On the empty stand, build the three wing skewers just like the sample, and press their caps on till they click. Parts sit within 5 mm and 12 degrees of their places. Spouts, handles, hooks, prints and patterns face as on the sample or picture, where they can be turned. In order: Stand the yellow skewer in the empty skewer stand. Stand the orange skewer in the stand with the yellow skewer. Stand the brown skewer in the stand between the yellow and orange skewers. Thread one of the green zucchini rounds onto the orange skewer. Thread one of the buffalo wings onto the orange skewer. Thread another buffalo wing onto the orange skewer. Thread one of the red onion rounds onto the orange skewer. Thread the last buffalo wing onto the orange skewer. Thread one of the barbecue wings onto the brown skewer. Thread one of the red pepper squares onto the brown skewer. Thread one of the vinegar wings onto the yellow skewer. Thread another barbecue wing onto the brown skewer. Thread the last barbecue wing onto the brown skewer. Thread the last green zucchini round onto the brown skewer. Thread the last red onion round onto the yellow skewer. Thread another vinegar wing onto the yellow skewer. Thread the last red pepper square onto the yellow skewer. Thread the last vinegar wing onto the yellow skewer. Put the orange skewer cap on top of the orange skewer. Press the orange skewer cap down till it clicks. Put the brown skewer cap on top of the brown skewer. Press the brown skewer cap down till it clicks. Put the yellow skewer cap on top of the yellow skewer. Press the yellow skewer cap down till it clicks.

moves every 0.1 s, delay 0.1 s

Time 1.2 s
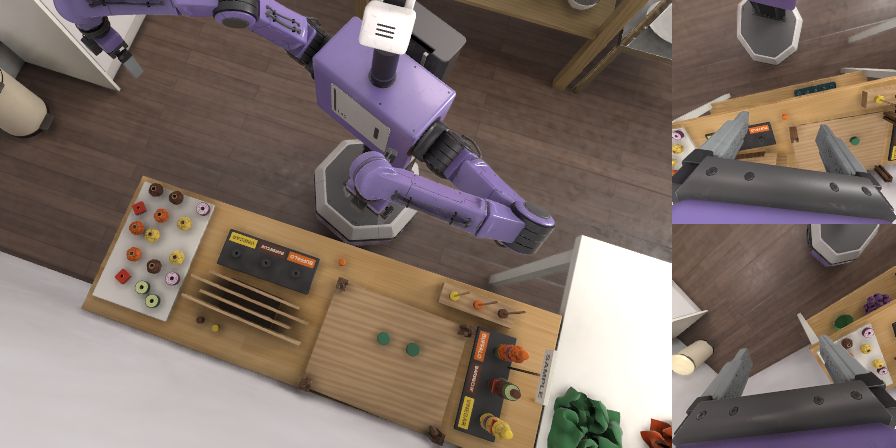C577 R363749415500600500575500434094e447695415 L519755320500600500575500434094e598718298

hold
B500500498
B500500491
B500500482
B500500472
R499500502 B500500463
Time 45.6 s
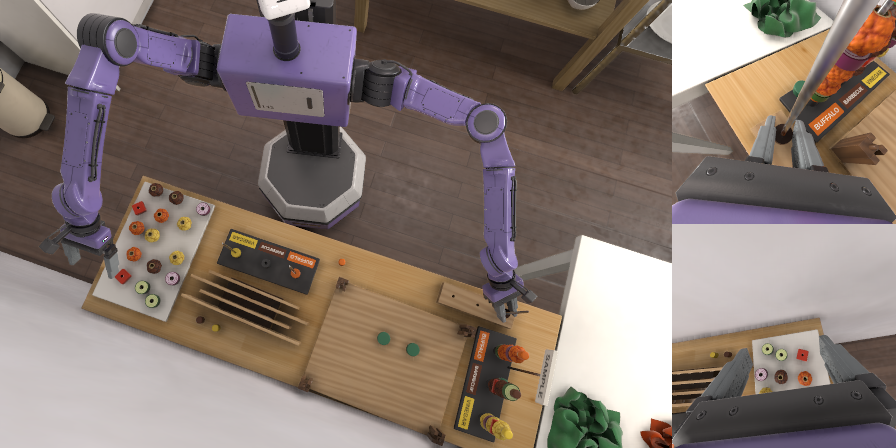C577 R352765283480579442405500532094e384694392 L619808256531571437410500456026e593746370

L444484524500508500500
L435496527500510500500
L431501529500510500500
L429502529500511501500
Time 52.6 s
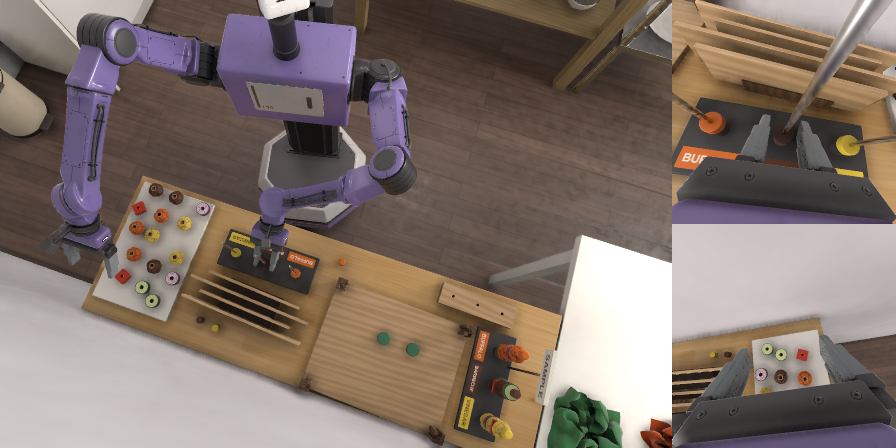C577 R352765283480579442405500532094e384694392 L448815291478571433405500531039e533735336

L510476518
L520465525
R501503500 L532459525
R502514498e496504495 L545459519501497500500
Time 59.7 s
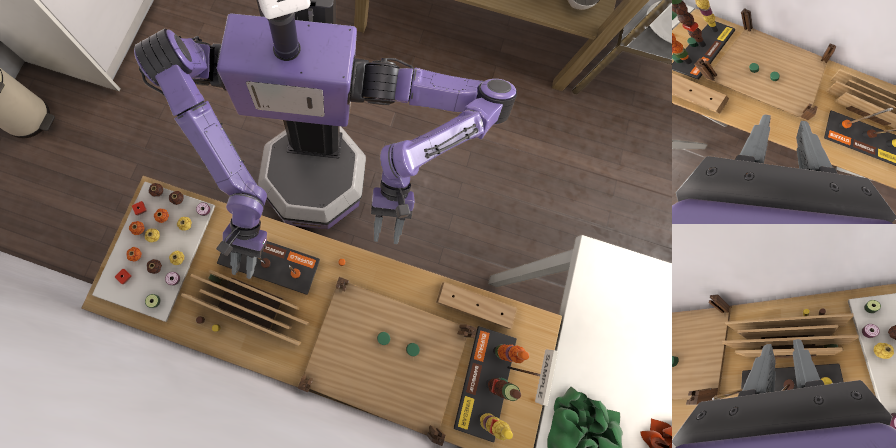C577 R441775281483574435403500525027e413695381 L531766301492574434401500512039e600748387

R481518502510527481497
R482518503512533476500
R484518503513536474500
R484519503513537473500
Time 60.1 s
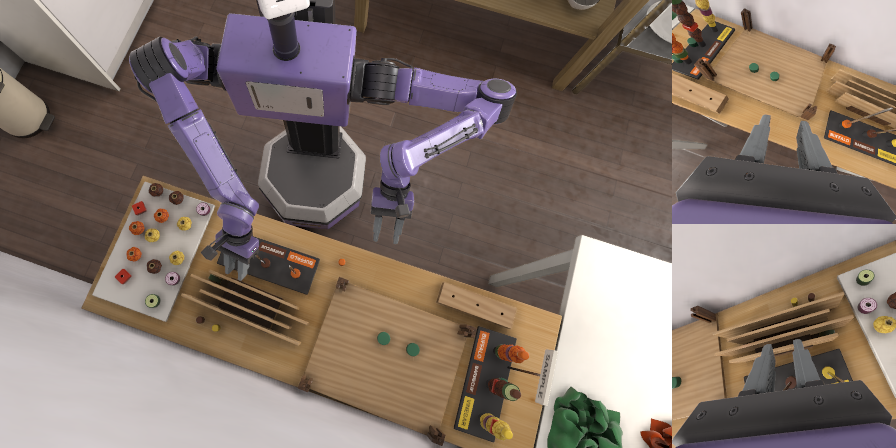C577 R435780281483582446413513548027e409698377 L531766301492574434401500512039e600748387

R484518503514537473500
R484518504514537473500
R485517503514537474500
R485517503514537474500
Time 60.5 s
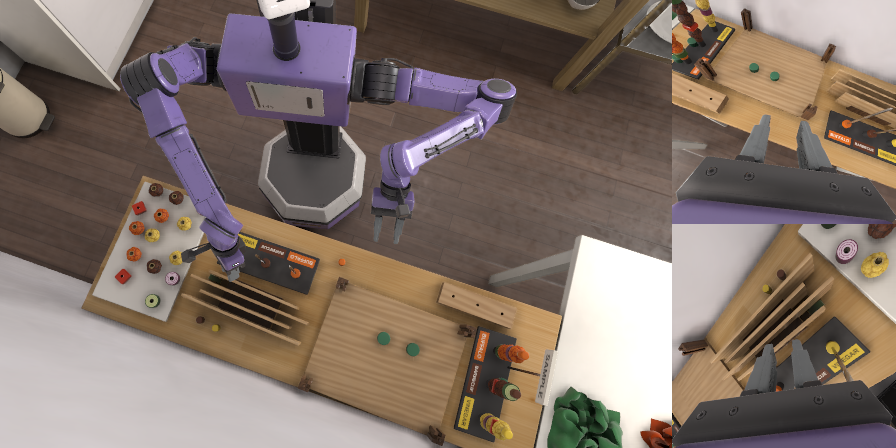C577 R430786282491593465446525581024e403702372 L531766301492574434401500512039e600748387

R486517502514537474500
R486516502514537473500
R487516501513537473497
R489513501513538473500
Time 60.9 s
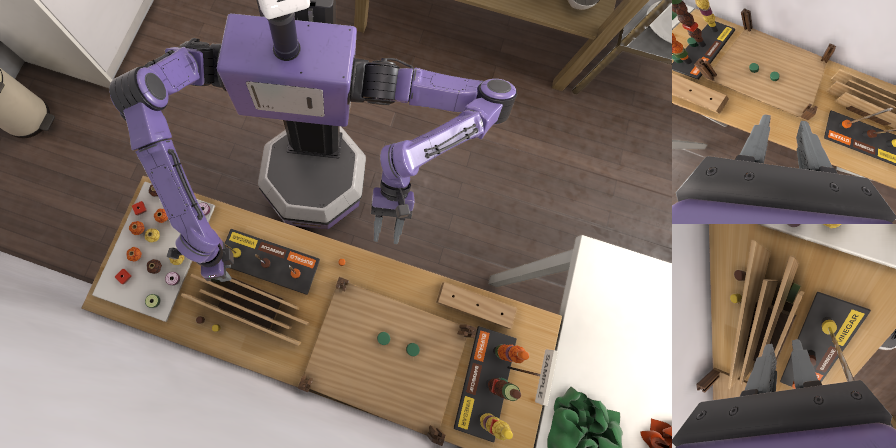C577 R426791283508598481491520598024e395707368 L531766301492574434401500512039e600748387

R492513501513536474500
R493518500510527481500
R493525500
R494522499
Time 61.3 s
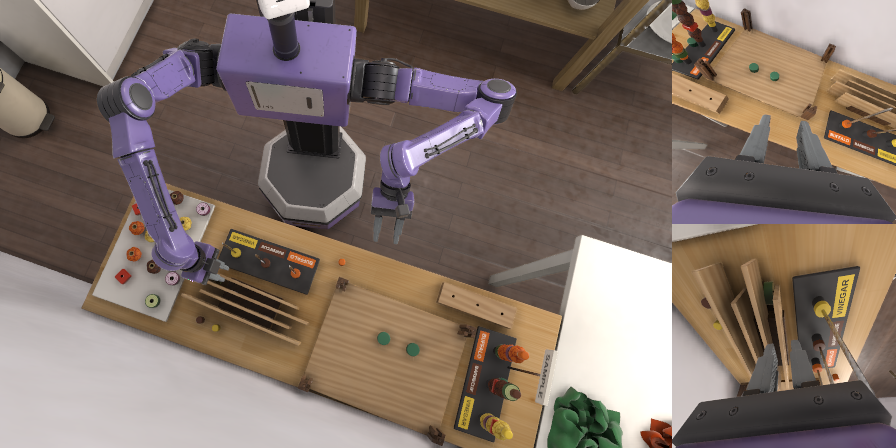C577 R423796283529595487533503594021e387713366 L531766301492574434401500512039e600748387

hold
hold
hold
hold
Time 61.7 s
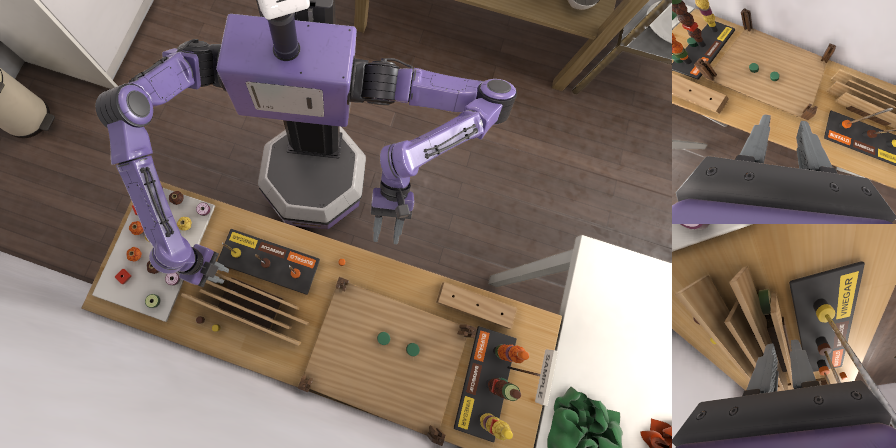C577 R421801283532594488537500593021e385715364 L531766301492574434401500512039e600748387

hold
hold
R500508500
R500516500
R500524500
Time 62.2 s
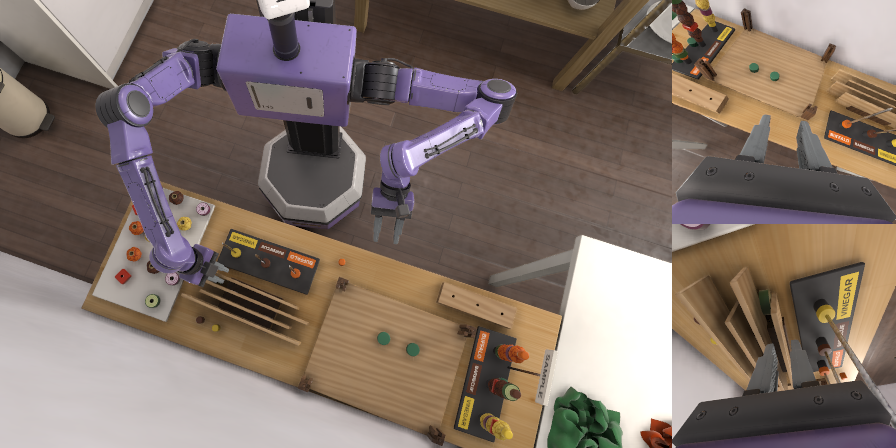C577 R421802283532594487537500593021e385715364 L531766301492574434401500512039e600748387

R499526499
R500528500
R500527500
R500527501
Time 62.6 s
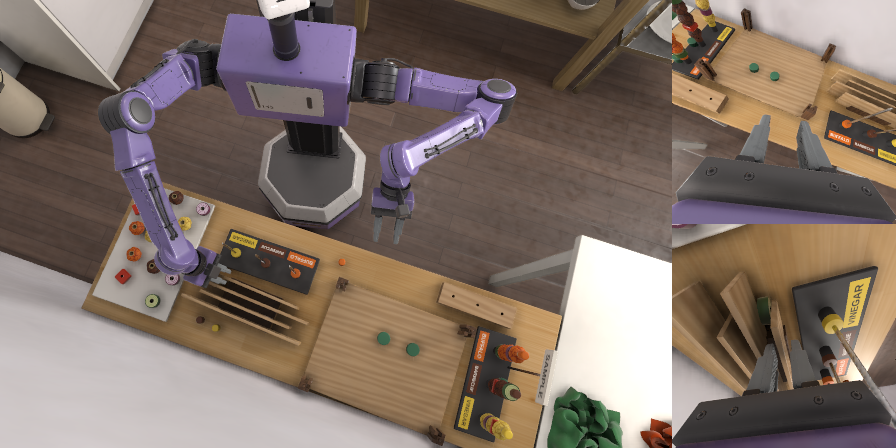C577 R421810283532594488537500593021e385719362 L531766301492574434401500512039e600748387

R500524500
R499517500
hold
R500503500
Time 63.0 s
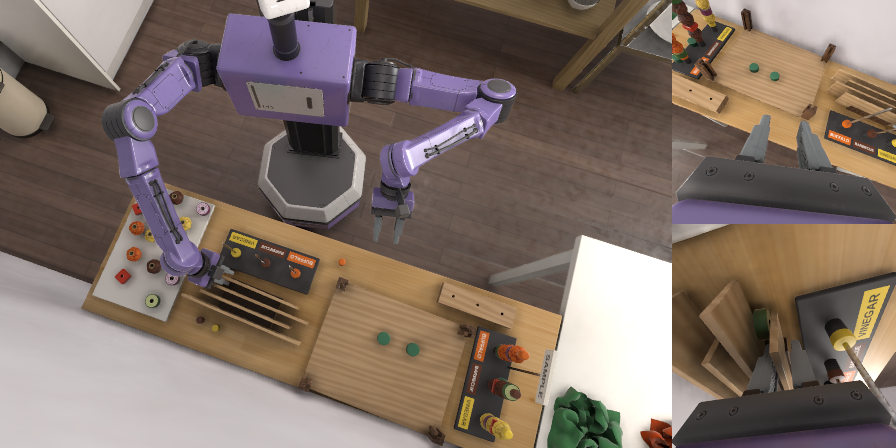C577 R421818283532594488537500593021e385723359 L531766301492574434401500512039e600748387

hold
hold
R499501501500500501500
R496502501501500503500
R494503502502500505500
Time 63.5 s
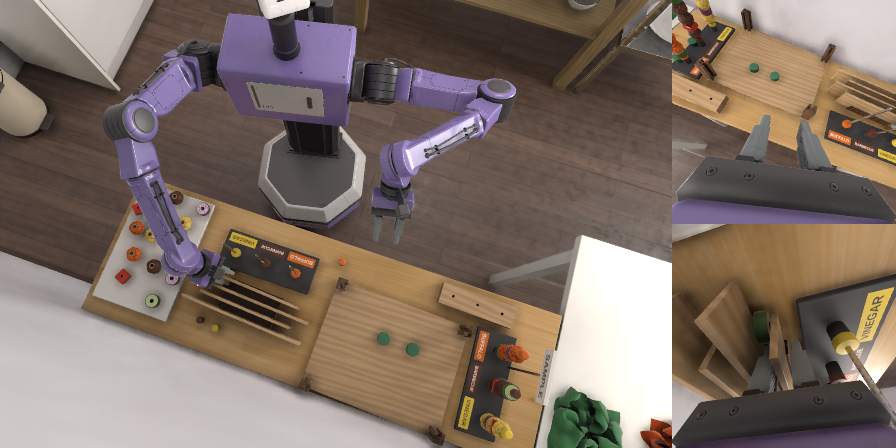C577 R421818283531594488537500593021e385723359 L531766301492574434401500512039e600748387

R493504503503500507500
R492504504503500509500
R491505504504500510500
R491505504503500509500
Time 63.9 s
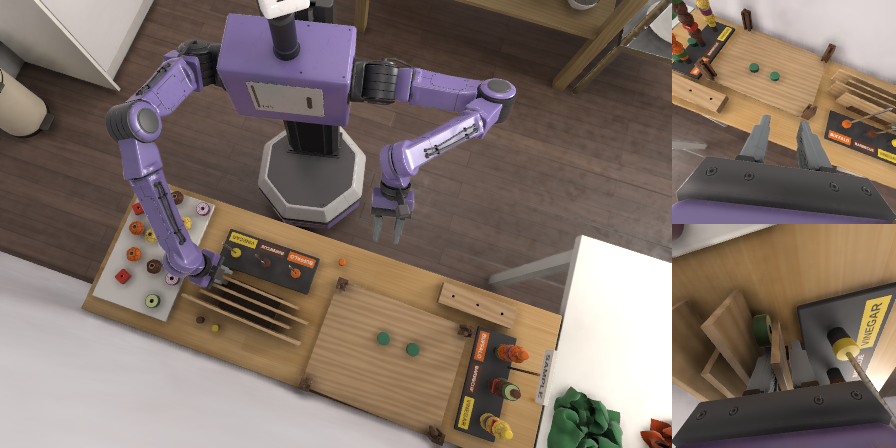C577 R419819284525596490537500593021e388722358 L531766301492574434401500512039e600748387

R492504503503500507500
R492503503
R493501503
R493500503
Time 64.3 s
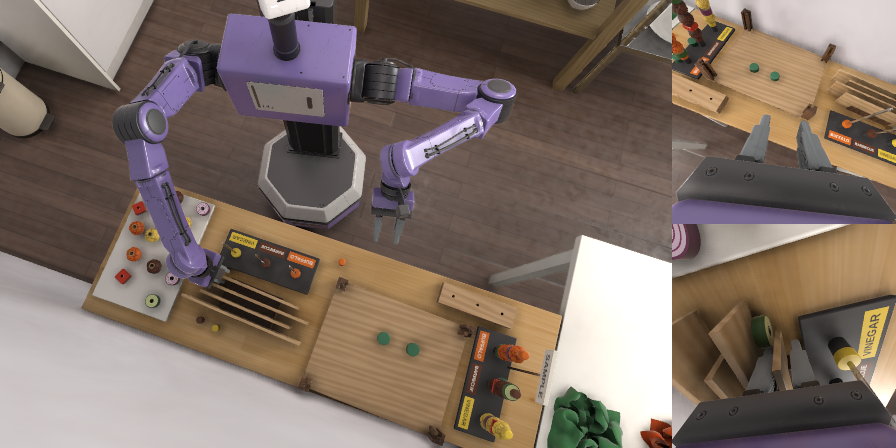C577 R416821285517598493537500593021e392722358 L531766301492574434401500512039e600748387

R493500503
R492500503
R492500503
R492500503
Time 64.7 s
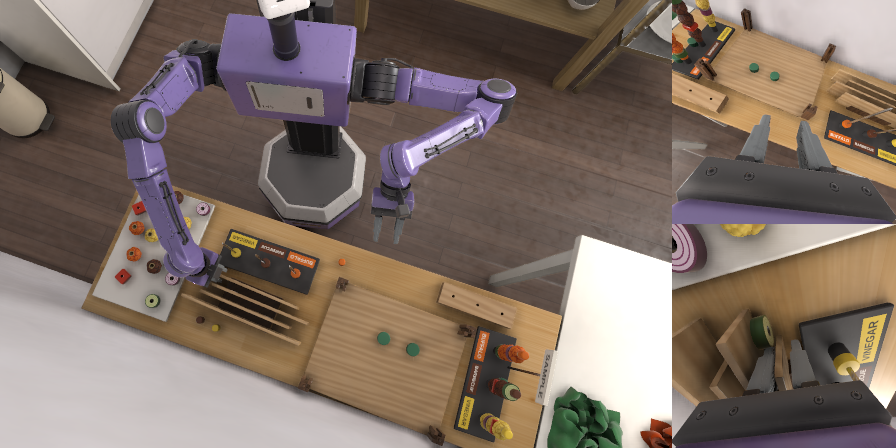C577 R414821286516598493537500593021e391721358 L531766301492574434401500512039e600748387

R493500503
R493500503
R493500503
R493500503
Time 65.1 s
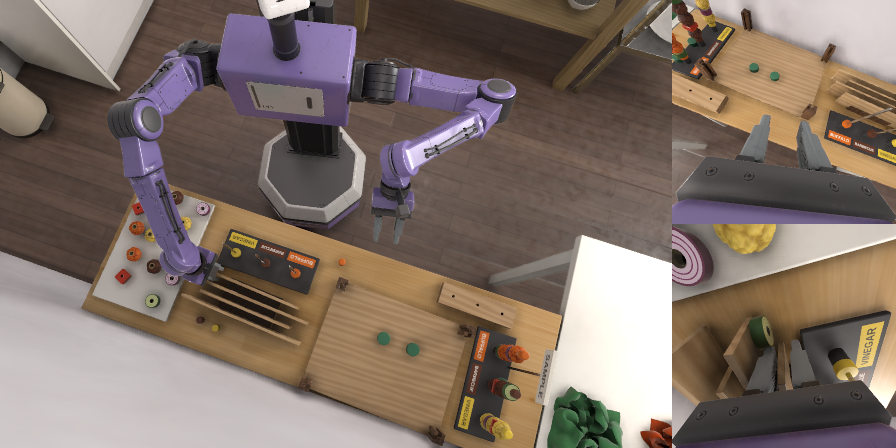C577 R412821286517598493537500593021e389721359 L531766301492574434401500512039e600748387

R493500503
R493500503
R493500503
R493500503
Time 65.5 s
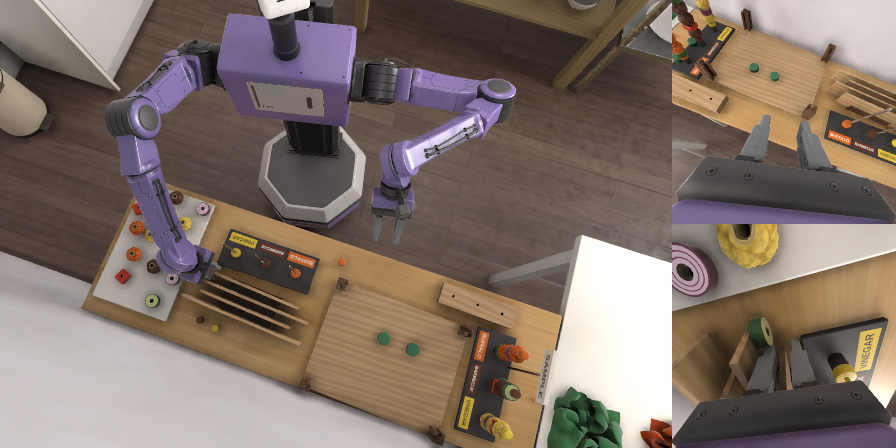C577 R410821287517598493537500593021e388720360 L531766301492574434401500512039e600748387

R493500503
R494500503
hold
hold
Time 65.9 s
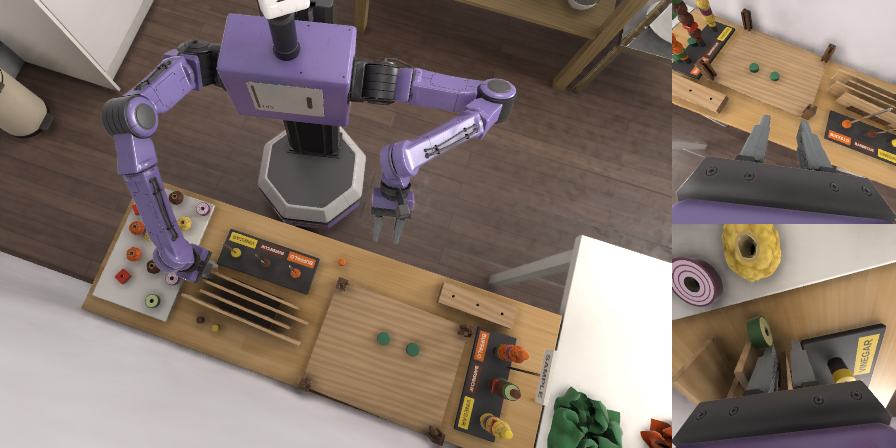C577 R408821288517598493537500593021e386720361 L531766301492574434401500512039e600748387

R499500500
hold
hold
R501493499
R503485499
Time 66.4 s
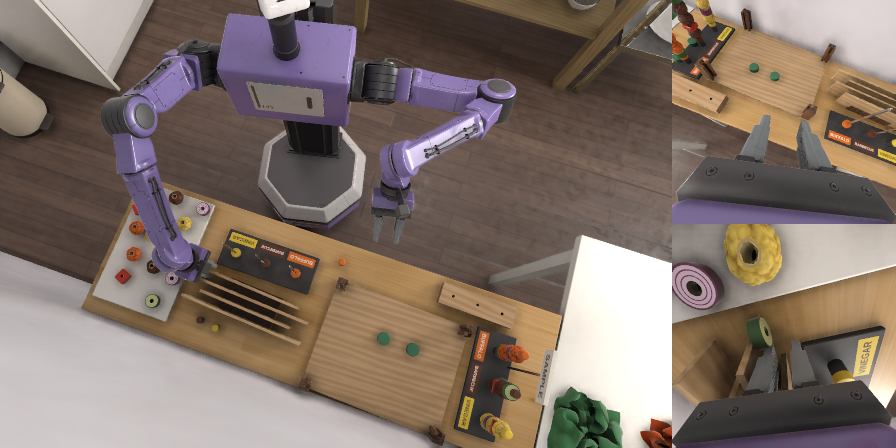C577 R407821288517598493537500593021e386720361 L531766301492574434401500512039e600748387

R503473498
R502465500
R501458500
R500456501500498501504
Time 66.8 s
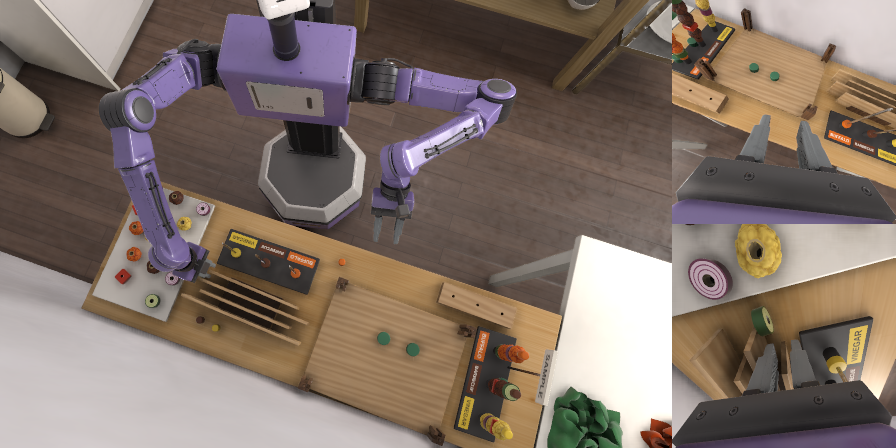C577 R408813288516598493537500593021e386717363 L531766301492574434401500512039e600748387

R497465500500486502500
R495478501499473503507
R492490501498460504500
R491497501498453505504
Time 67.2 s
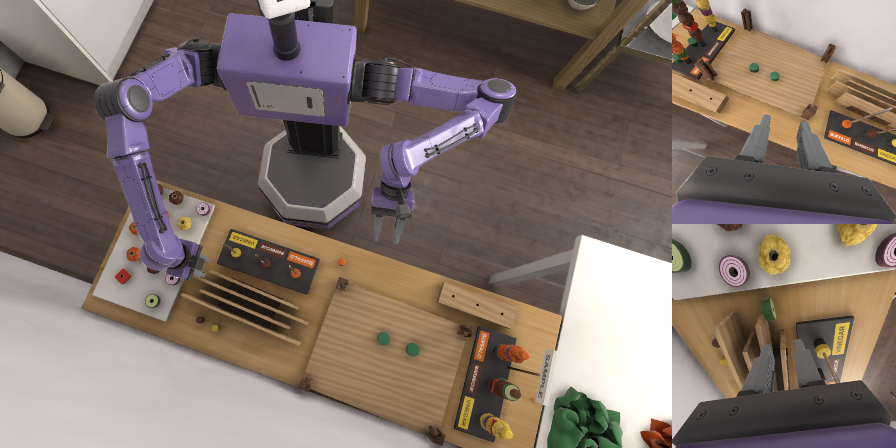C577 R407802288515599495522502598029e385713366 L531766301492574434401500512039e600748387

R490500501497450505500
R491501502498449505504
R490500501497449505500
R490501501497449506504
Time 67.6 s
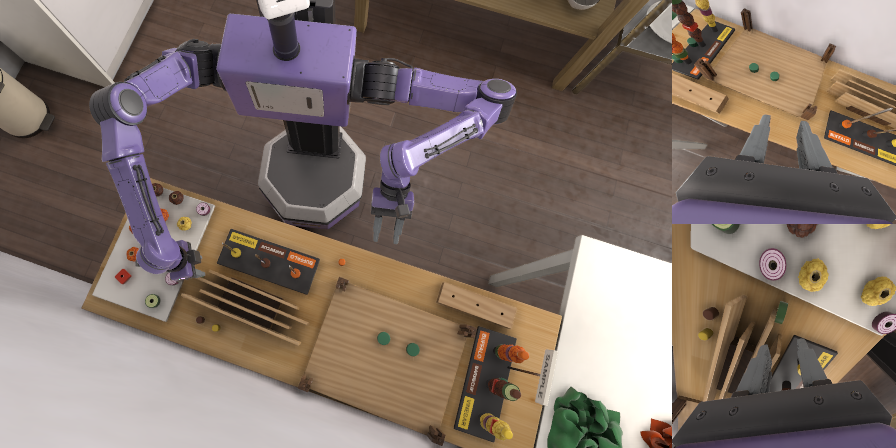C577 R404802289511599500467504594037e381716365 L531766301492574434401500512039e600748387

R489501501497449506500
R490501501497449506504
R490501501498450505500
R492502500498452505500
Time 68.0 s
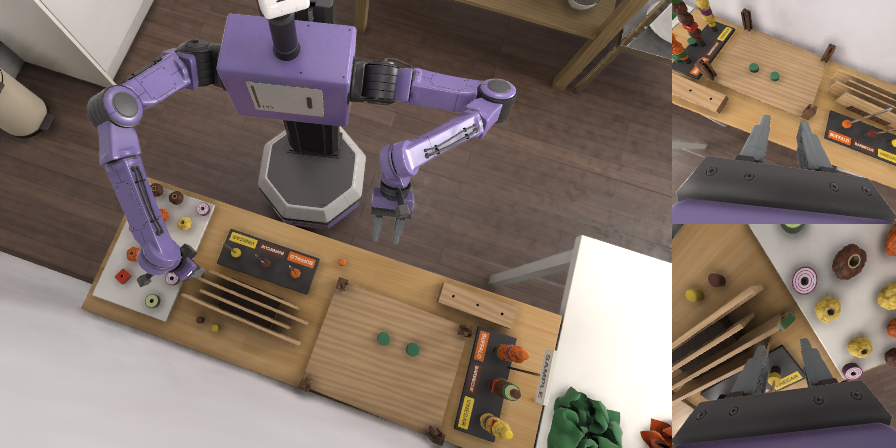C577 R401802289505600501422503562045e378719365 L531766301492574434401500512039e600748387

R492510499498463504500
R494518498499475503500
R496525497499487501500
R498527497
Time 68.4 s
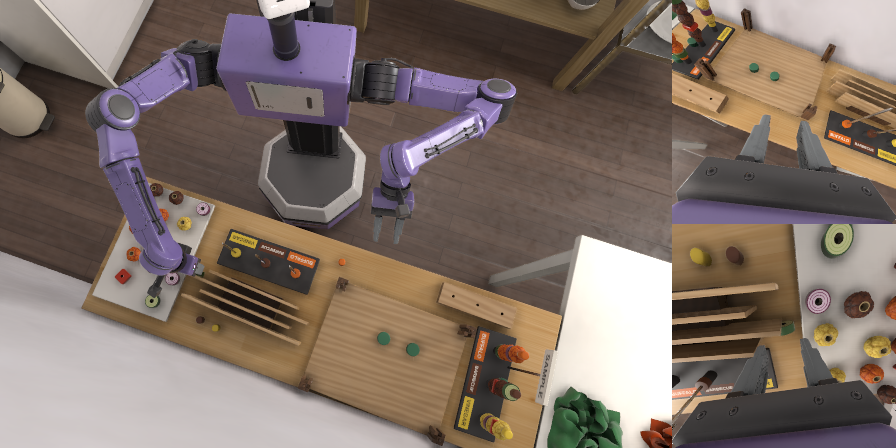C577 R398805289500600500404500527045e375722364 L531766301492574434401500512039e600748387

R498520498
hold
R499504500
hold
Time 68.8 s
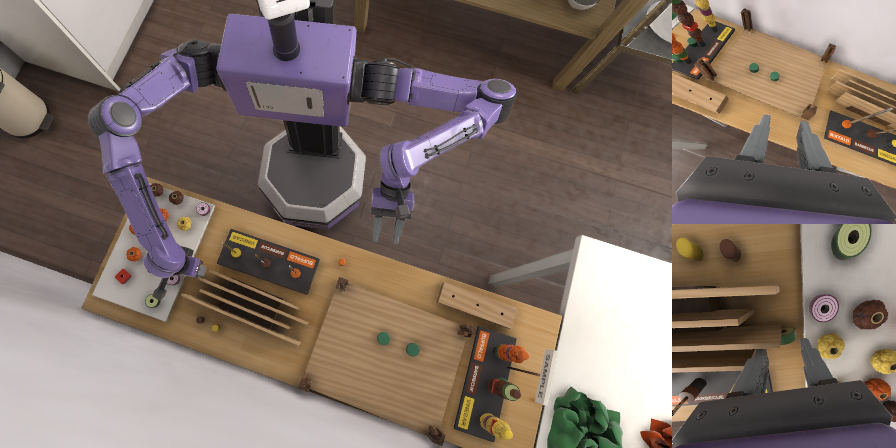C577 R398811288500600500403500524045e375725363 L531766301492574434401500512039e600748387

hold
hold
R500507500
R500513499e499509495
R500520499e499512494
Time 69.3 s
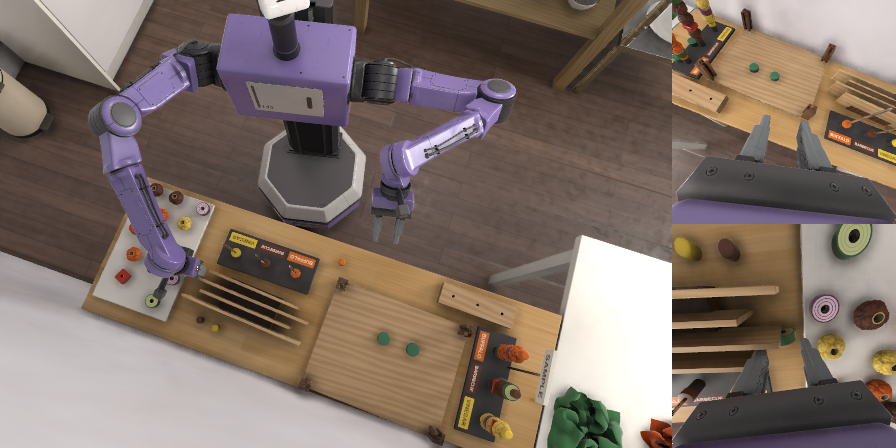C577 R398813288500600500403500524045e375725363 L531766301492574434401500512039e600748387

R500522499
R500522500
R500520500
R500514500
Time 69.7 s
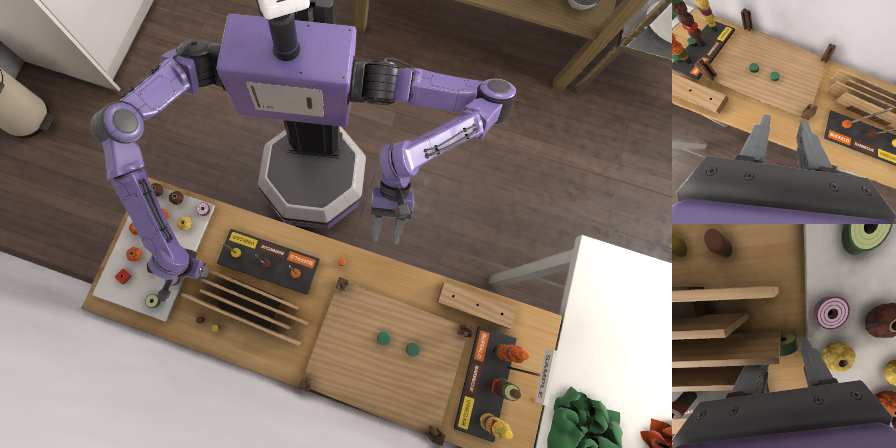C577 R398819288500600500403500524045e375729361 L531766301492574434401500512039e600748387

R500508500
hold
R500501501500500500497
R500500501500500500496
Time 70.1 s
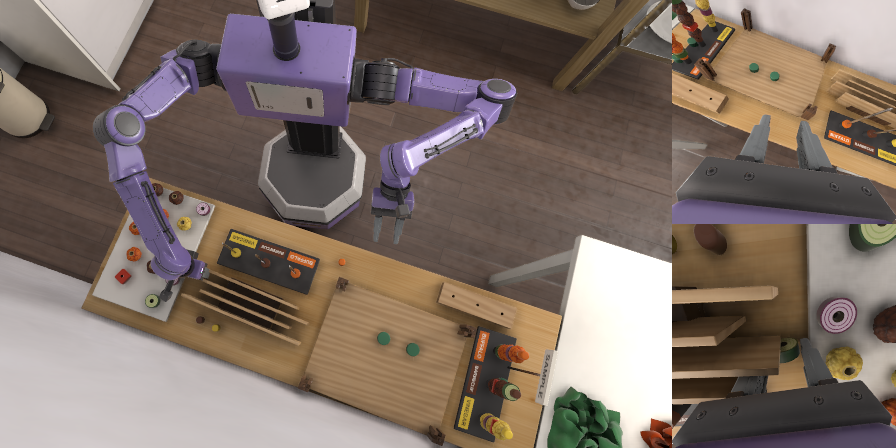C577 R398822288500600500403500524043e375731360 L531766301492574434401500512039e600748387

hold
R500500500500500500497
R500500500
R500500500500500500497
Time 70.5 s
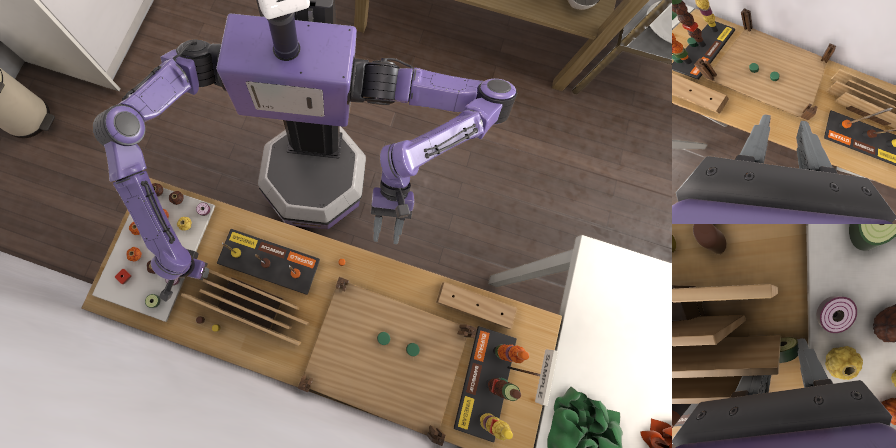C577 R398822288500600500403500524038e375731360 L531766301492574434401500512039e600748387

hold
R500500500500500500497
hold
hold
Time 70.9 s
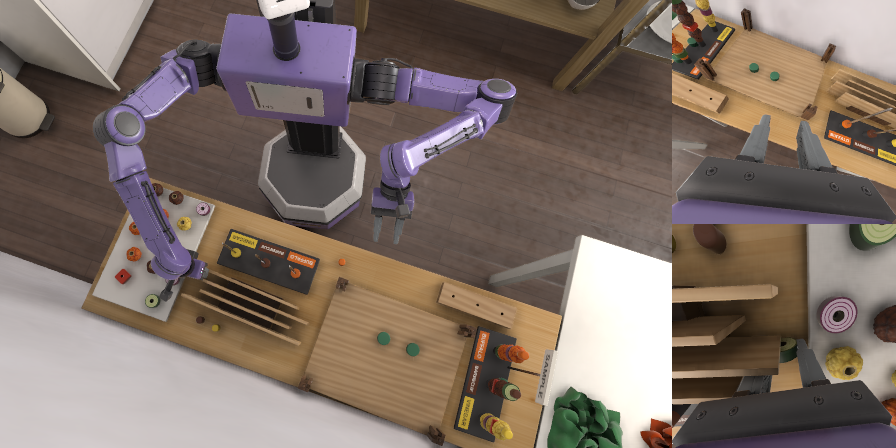C577 R398822288500600500403500524035e375731360 L531766301492574434401500512039e600748387

R500500500500500500496
R500500500500500500509
hold
R500500500500500500509
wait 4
R501493503
R502488506499501500500
R503486509495501502500
R504489511489502503500
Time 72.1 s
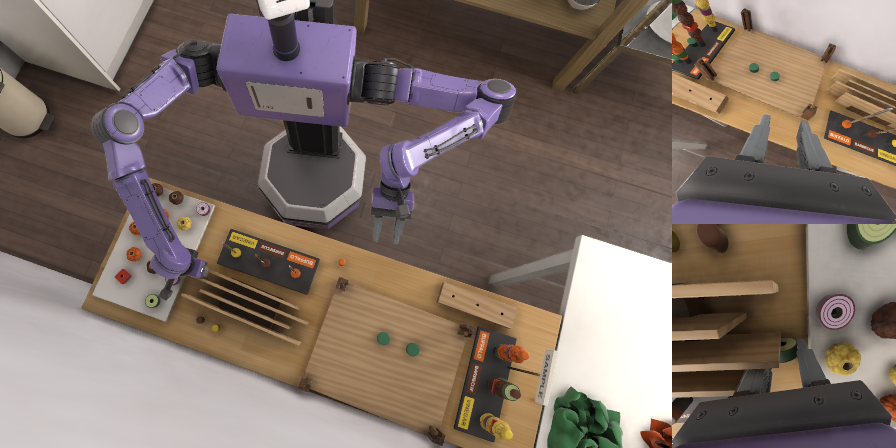C577 R398820288500600499403500524036e375730361 L531766301492574434401500512039e600748387

R505493513484502505500
R507496515480503506500
R507498516478503506500
R508499516477503507500e519462518
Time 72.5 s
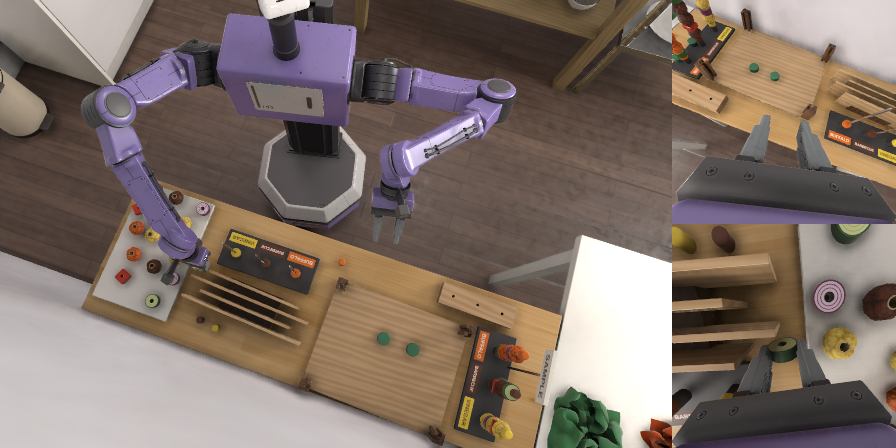C577 R400818292494598482404499527036e373721366 L531766301492574434401500512039e600748387

R507500515477503507500e534462514
R507501515477502507500e552462509
R505502515478502507500e562467506
R505502517479502507500e548479503
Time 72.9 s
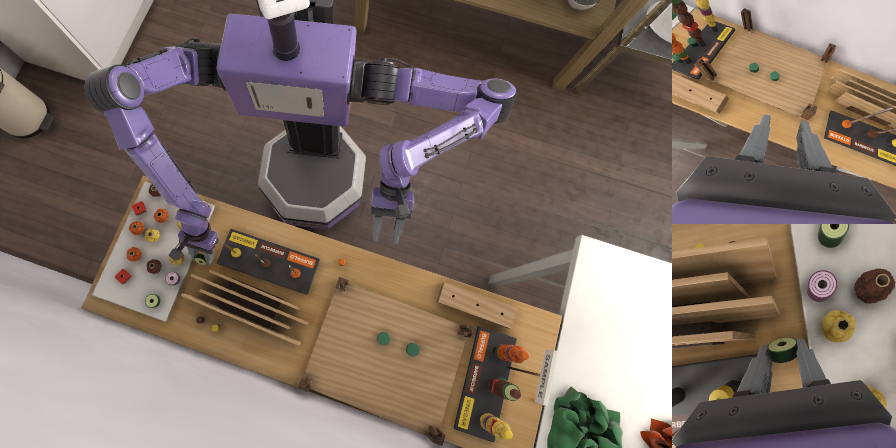C577 R402818297486589458405499530036e382709371 L531766301492574434401500512039e600748387

R505502516480502506500e521493499
R505502513482502505500e499503496
R505500506486501503500
R503500502
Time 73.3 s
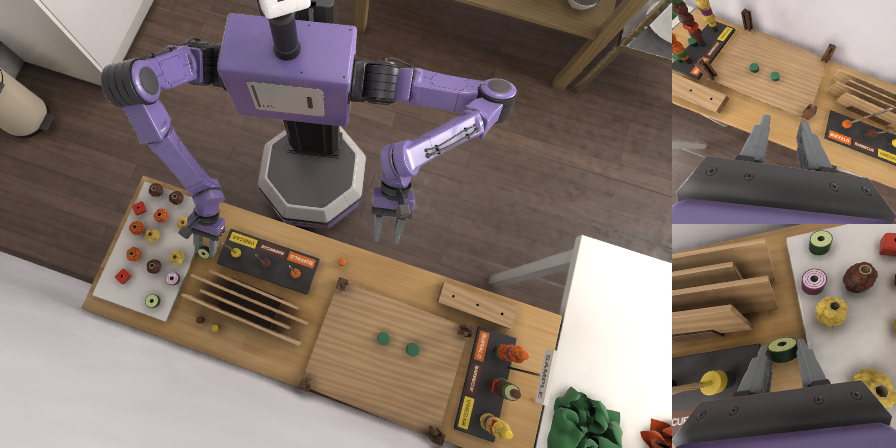C577 R403819302479578441405499532036e393704372 L531766301492574434401500512039e600748387

hold
hold
hold
hold
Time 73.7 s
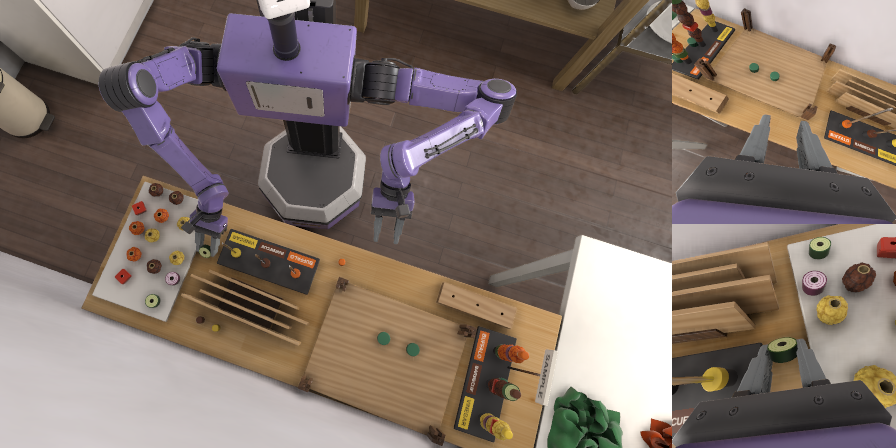C577 R404819302478574437406500533036e391705371 L531766301492574434401500512039e600748387

R500504500
R500507500
R501511500
R500511500
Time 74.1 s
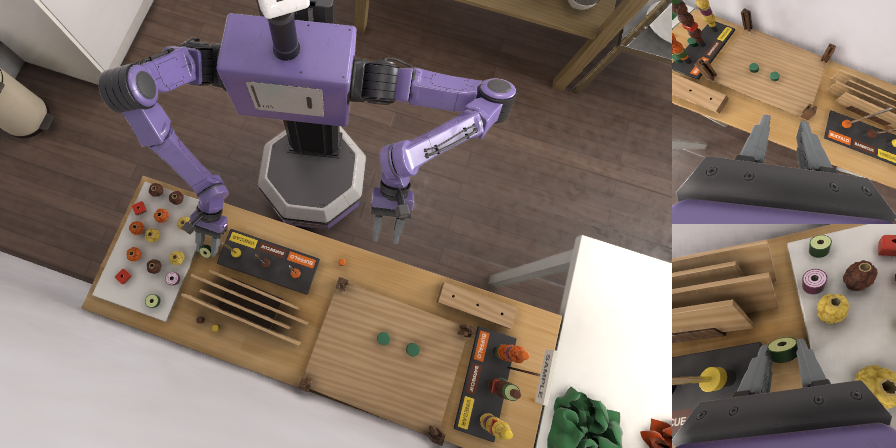C577 R404820302478574437405500533036e391706370 L531766301492574434401500512039e600748387

R500509500
R500505500500500500510
hold
hold
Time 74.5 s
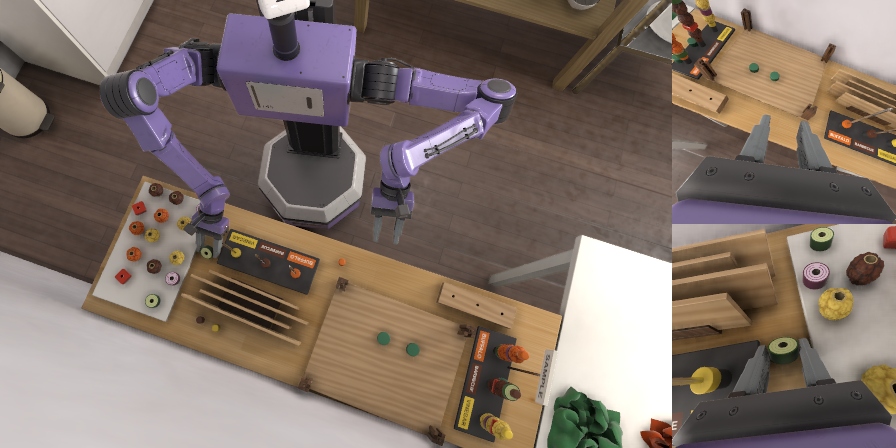C577 R404823302478574437406500533046e391708368 L531766301492574434401500512039e600748387

hold
hold
hold
hold
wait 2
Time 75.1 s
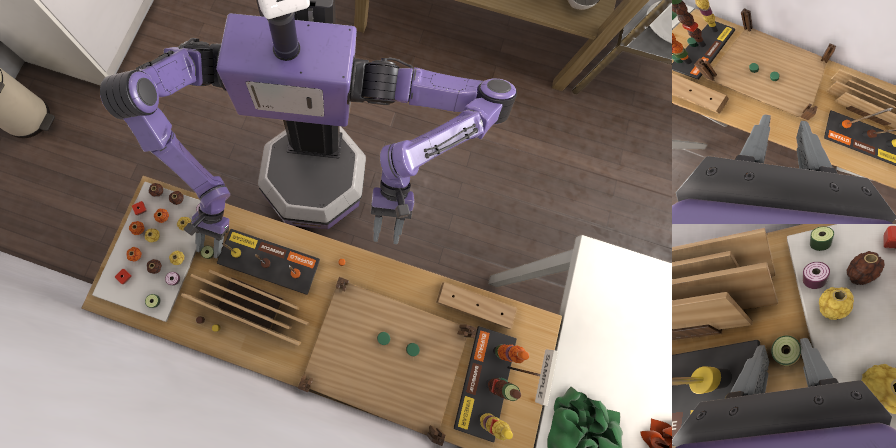C577 R404823302478574437406500533046e391708368 L531766301492574434401500512039e600748387

hold
R497499496
R495499492499500500497
R495499492
R497500495500500500497
R499500498
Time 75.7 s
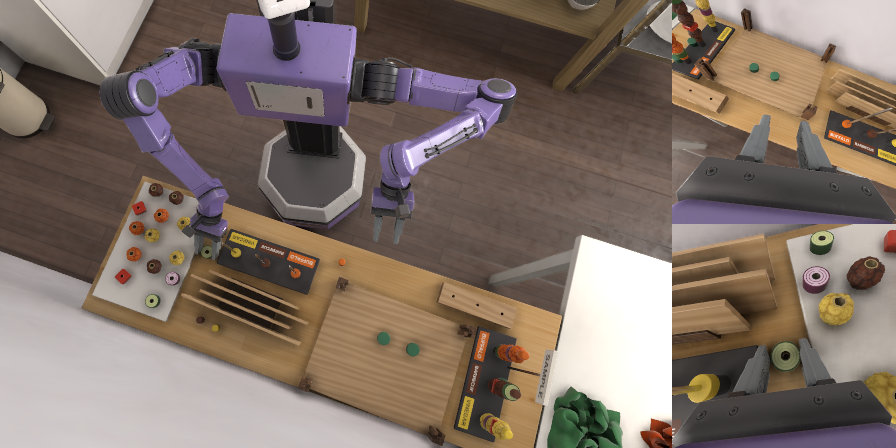C577 R403823300478574437406500533040e390708368 L531766301492574434401500512039e600748387

R500500500500500500497
hold
R500500500500500500497
hold
